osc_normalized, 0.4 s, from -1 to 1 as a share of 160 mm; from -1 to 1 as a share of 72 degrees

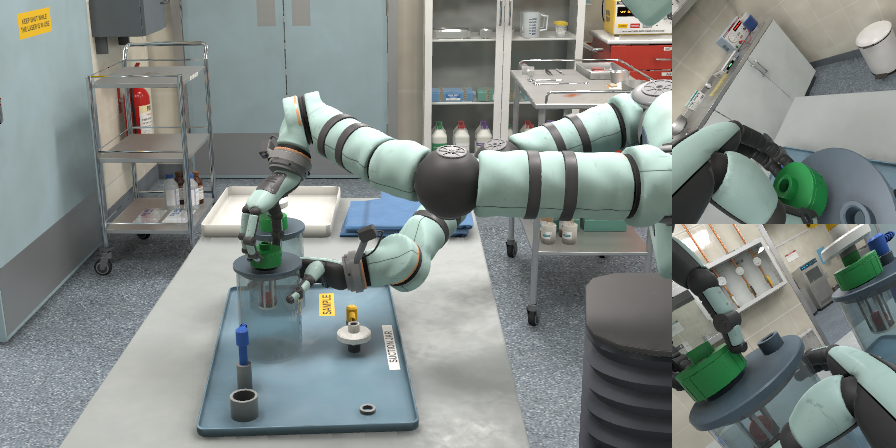R 649 212 107, 57 80 -21, 81 -58 0, 81, tips 12 -8 104, 18 96 100, 4 95 102. L 652 234 178, 0 0 -100, -32 -95 0, 41, tips 13 -11 105, 18 -65 106, 4 -64 106. Base. Camera 222 1432 620, 25 -92 -30, -97 -25 -2

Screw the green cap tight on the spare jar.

[0.000, 0.000, 0.000, 0.000, 0.000, 0.000, -0.90, 0.000, 0.000, 0.000, 0.000, 0.000, 0.000, 0.000, 0.000, 0.000, -0.002, -0.005, -0.005, -0.010, 0.000, -0.545, 0.39, 0.010, -0.141, -0.027, -0.005, 0.073, -0.022, -0.001, 0.021, -0.011, 0.000, 0.000, 0.000]
